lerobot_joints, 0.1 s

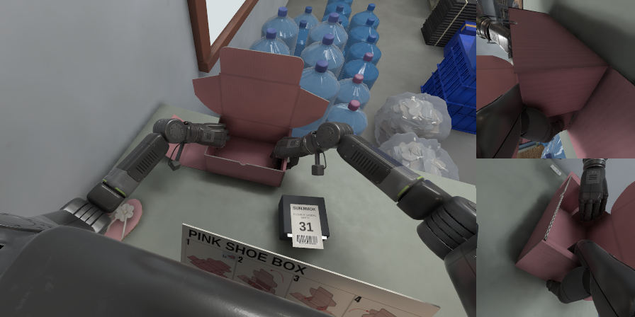R joints 54 18 -74 66 85 -53 -53, 483 -3 22, 3 -1 -100, 5 100 -1, 4, tips 15 36 124, 21 55 123, 4 57 124, -13 58 121, -28 65 109. L joints 14 30 -17 88 62 -48 -98, 523 236 35, 68 9 -73, -9 100 5, 0, tips 15 -38 124, 20 -53 126, 4 -52 126, -13 -51 123, -28 -50 109. Torso joints 367. Base. Head 17 56. Camera 60 22 667, 53 16 -83, 29 -96 0
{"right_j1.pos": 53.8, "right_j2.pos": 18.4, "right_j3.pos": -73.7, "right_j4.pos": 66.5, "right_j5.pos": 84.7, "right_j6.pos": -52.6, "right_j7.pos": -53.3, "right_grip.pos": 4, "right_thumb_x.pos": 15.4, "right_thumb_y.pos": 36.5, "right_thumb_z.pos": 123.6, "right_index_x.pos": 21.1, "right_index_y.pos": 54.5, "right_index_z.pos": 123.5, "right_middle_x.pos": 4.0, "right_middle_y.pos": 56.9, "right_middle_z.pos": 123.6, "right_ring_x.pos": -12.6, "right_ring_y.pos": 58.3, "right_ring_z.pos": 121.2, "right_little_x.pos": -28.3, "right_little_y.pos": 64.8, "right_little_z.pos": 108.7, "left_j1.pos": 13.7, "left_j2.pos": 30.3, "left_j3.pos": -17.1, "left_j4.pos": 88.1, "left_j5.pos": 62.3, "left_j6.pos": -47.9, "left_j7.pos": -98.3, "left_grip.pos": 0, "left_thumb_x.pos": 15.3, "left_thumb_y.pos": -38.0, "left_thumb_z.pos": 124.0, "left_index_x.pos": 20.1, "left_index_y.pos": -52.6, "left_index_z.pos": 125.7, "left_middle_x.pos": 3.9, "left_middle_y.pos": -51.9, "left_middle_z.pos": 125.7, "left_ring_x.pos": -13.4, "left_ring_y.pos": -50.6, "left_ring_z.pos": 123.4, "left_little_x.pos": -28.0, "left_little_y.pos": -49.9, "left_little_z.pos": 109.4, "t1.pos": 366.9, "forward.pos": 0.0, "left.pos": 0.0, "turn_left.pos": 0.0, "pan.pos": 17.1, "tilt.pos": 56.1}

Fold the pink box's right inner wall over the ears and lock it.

{"right_j1.pos": 55.8, "right_j2.pos": 16.4, "right_j3.pos": -76.9, "right_j4.pos": 64.1, "right_j5.pos": 83.4, "right_j6.pos": -54.4, "right_j7.pos": -49.7, "right_grip.pos": 0, "right_thumb_x.pos": 19.1, "right_thumb_y.pos": 65.7, "right_thumb_z.pos": 109.5, "right_index_x.pos": 20.3, "right_index_y.pos": 43.3, "right_index_z.pos": 118.5, "right_middle_x.pos": 4.4, "right_middle_y.pos": 52.6, "right_middle_z.pos": 122.1, "right_ring_x.pos": -11.6, "right_ring_y.pos": 54.5, "right_ring_z.pos": 120.2, "right_little_x.pos": -27.4, "right_little_y.pos": 65.5, "right_little_z.pos": 109.0, "left_j1.pos": 13.4, "left_j2.pos": 30.2, "left_j3.pos": -16.4, "left_j4.pos": 88.9, "left_j5.pos": 62.2, "left_j6.pos": -48.1, "left_j7.pos": -98.4, "left_grip.pos": 1, "left_thumb_x.pos": 15.3, "left_thumb_y.pos": -37.0, "left_thumb_z.pos": 124.0, "left_index_x.pos": 20.1, "left_index_y.pos": -54.6, "left_index_z.pos": 125.7, "left_middle_x.pos": 3.9, "left_middle_y.pos": -53.9, "left_middle_z.pos": 125.7, "left_ring_x.pos": -13.1, "left_ring_y.pos": -51.0, "left_ring_z.pos": 122.9, "left_little_x.pos": -29.0, "left_little_y.pos": -51.9, "left_little_z.pos": 109.4, "t1.pos": 366.6, "forward.pos": 0.0, "left.pos": 0.0, "turn_left.pos": 0.0, "pan.pos": 17.1, "tilt.pos": 56.1}
